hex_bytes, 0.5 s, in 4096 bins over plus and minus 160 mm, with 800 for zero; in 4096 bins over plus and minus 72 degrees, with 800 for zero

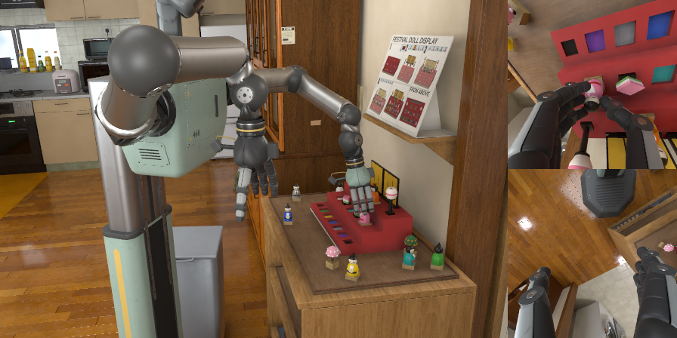R -15 358 901, 0 100 0, 36 0 93, 126, tips 0 -75 145, 23 74 147, 0 74 147, -23 74 147. L 344 589 1375, 19 97 -13, 16 10 98, 20, tips 0 20 145, 23 -12 146, 0 -18 147, -23 -13 146. Base. Camera 727, -1 30 95, 100 4 0

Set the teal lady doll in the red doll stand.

8048047FE8008008000008008008008008008008008008008008008008C86CD5CA7FE81A7E8C1E80083280080078F80D8007D57FA80079080C800800800
